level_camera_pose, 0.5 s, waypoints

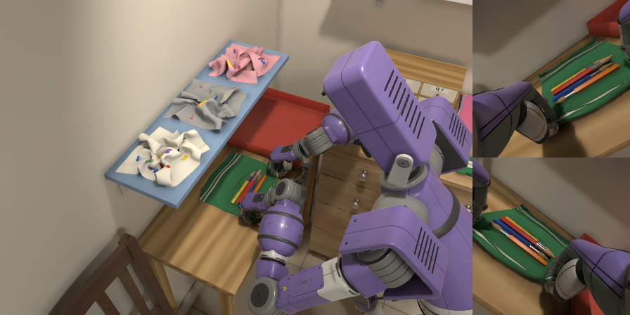R 98 1145 977, -6 100 2, -90 -6 42, 0, tips 16 43 122, 22 56 125, 4 55 123, -12 52 122. L 13 1147 805, -4 100 2, 90 5 -43, 0, tips 17 -44 122, 21 -58 125, 4 -55 124, -12 -52 122. Base. Camera 1168, -3 73 68, 100 4 0
R525786494494600502410494542000t500500500i500500500m500500500r500500500 L503787451496600502590505457000t500500500i500500500m500500500r500500500 B500500500

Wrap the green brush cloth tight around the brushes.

R523781496497600502411496545000t502512495i499490497m500498499r500501500 L500782452497600501589503454000t501486494i499513495m501503499
